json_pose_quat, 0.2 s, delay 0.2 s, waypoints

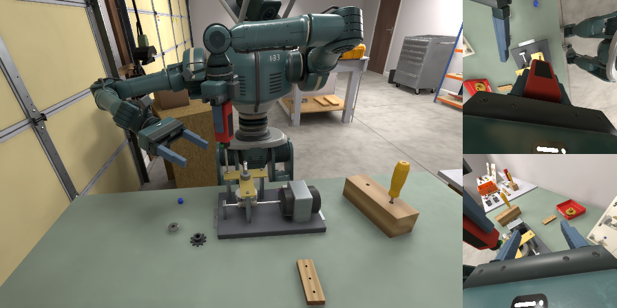R 461 -194 258, 46 82 -34, 87 -49 0, 80. L 365 -117 286, 0 0 -100, -88 47 0, 42. Base. Camera 956 -97 526, -87 -1 -49, 3 100 -6
{"right": {"position": [0.461, -0.194, 0.258], "rotation": [0.290, -0.705, -0.413, -0.498], "gripper": 0.080}, "left": {"position": [0.365, -0.117, 0.286], "rotation": [0.001, 0.515, -0.857, 0.000], "gripper": 0.042}, "base": [0.000, 0.000, 0.000]}

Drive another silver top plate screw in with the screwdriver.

{"right": {"position": [0.461, -0.194, 0.259], "rotation": [0.288, -0.707, -0.414, -0.495]}, "left": {"position": [0.365, -0.113, 0.300], "rotation": [-0.001, 0.506, -0.863, 0.004], "gripper": 0.032}}
